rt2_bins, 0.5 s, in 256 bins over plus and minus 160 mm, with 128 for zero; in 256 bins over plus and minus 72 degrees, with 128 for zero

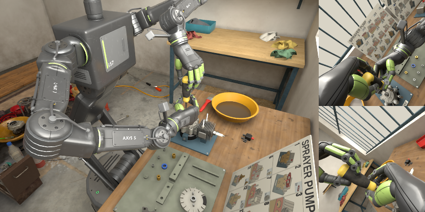R 423 -31 1038, -44 90 0, 90 44 -2, 8, tips 17 34 123, 26 60 126, 4 54 124, -10 43 56, -22 41 51. L 419 -38 1102, -1 0 -100, -89 46 0, 21, tips 17 -33 123, 22 -69 125, 4 -69 125, -13 -63 122, -28 -65 109. Base. Camera 627 -635 1476, -37 71 -60, 89 45 -2

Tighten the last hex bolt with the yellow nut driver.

0 128 128 129 128 128 157 254 128 128 128 128 128 128 128 128 128 128 128 128 128 128 128 129 128 129 128 127 158 238 127 128 128 128 128 128 128 128 128 128 128 128 128 128 128 128 128 128
